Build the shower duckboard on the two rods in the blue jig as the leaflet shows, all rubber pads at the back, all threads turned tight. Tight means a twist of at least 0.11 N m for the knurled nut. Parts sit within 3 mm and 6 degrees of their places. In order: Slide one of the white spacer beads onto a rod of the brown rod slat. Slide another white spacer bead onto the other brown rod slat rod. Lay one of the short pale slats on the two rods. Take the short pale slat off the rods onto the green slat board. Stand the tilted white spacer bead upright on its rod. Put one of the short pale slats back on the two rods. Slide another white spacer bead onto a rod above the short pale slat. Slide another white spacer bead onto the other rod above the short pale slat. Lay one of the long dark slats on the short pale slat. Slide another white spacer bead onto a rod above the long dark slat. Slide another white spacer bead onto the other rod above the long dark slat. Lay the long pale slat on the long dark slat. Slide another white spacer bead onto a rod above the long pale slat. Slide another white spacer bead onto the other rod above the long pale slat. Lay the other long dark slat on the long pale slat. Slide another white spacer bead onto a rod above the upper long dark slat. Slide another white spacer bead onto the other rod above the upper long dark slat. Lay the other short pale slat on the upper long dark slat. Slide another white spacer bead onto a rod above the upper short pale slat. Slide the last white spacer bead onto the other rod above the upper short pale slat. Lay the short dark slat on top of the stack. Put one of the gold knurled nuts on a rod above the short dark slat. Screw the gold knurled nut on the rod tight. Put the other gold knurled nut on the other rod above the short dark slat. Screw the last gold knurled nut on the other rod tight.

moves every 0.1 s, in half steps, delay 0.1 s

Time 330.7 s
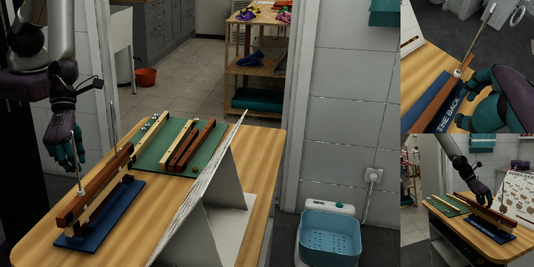C526 R424632484523597495480500402027t515526625i524567625m507568626r490540566l479539560e407515570

R518510628502538506500e545504620
R517516626502540506500e528502603
R517526626502540506500e516502584
R519532625503538507500e508502563
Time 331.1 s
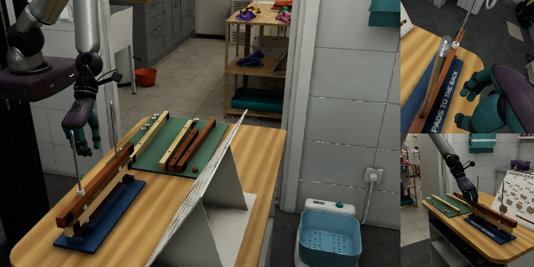C526 R427635506518598491457500410027t515526625i524567625m507568626r490540566l479539560e414516590

R518538623505538507500e506504538
R517544622505538507500e506506521
R517546620504538505500e512510508
R517548620504538505500e515514494
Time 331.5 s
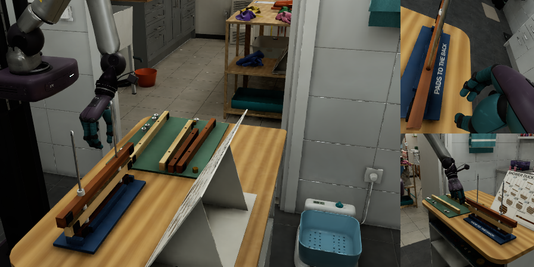C526 R430643528513599489437500422027t515526625i524567625m507568626r490540566l479539560e415517596

R517548620506536504500e518516480
R517550615506536504500e522522466
R514556601506532504500e528532462
R514558582505526502500e534542460
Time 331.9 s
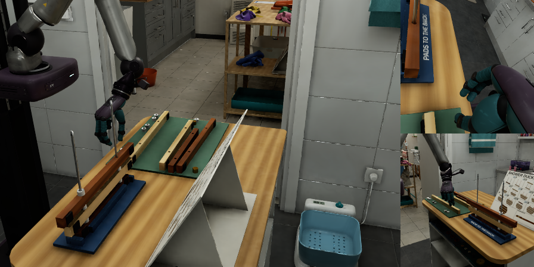C526 R433652549508599489421499438027t515526625i524567625m507568626r490540566l479539560e419520592

R508552555504518500500e532540465
R502540529e524530472
R499524509
R499512503
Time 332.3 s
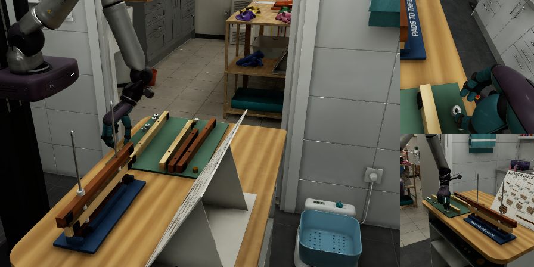C526 R434660556506599490417500445027t515526625i524567625m507568626r490540566l479539560e423526588

hold
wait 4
R499500496
hold
hold
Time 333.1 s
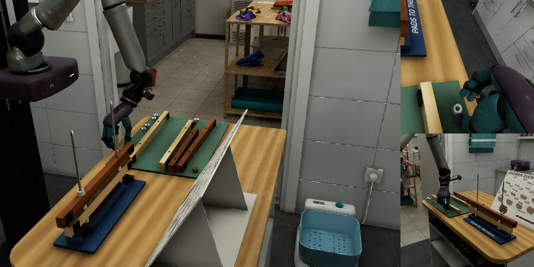C526 R434660556506599490417500445027t515526625i524567625m507568626r490540566l479539560e424527587

R497500497
hold
hold
hold
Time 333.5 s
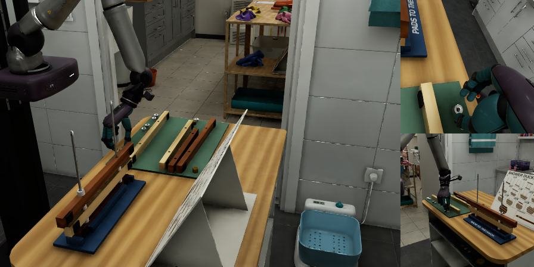C526 R434660556506599490417500445027t515526625i524567625m507568626r490540566l479539560e424527587

R498504501
R498512501
R498522501501500502500
R498528501
R496528501
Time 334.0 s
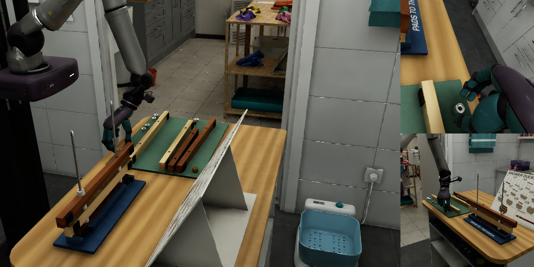C526 R434664556506599491417499445027t515526625i524567625m507568626r490540566l479539560e426530587

R498522501
R498512501
hold
hold
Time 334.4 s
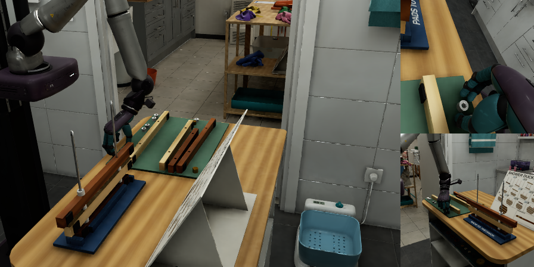C526 R434667556505599491417499445026t515526625i524567625m507568626r490540566l479539560e428532587

Rt500506500i500496500m500494500
hold
Rt500506500i500496500
Rt500505499i500495500m500494499
Rt500505500m500494500
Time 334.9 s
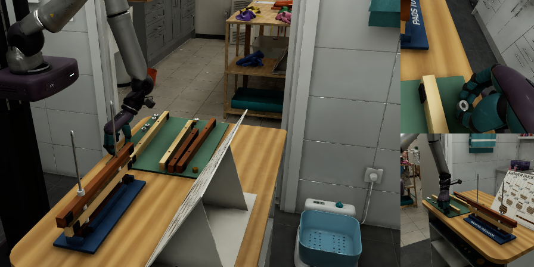C526 R434667556505599491417499445015t515532625i524563625m507562626r490540566l479539560e428532587

Rt500505500i500495500m500494500
Rt500500499i500499500m500499500
Rt500505498i499498499m499498498r500500499l500500499
Rt501511496i499496498m499495497r500500497l500500497
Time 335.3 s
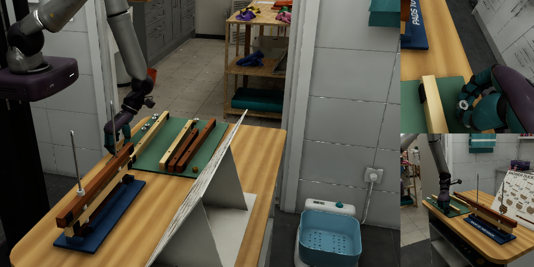C526 R434667556505599491417499445011t515534624i524560625m506559625r490540566l478539559e428532587

Rt501514496i499494498m499493497l501500497
Rt501513496r500500497
Ri499493498r500500497l501501498
Rl501500498
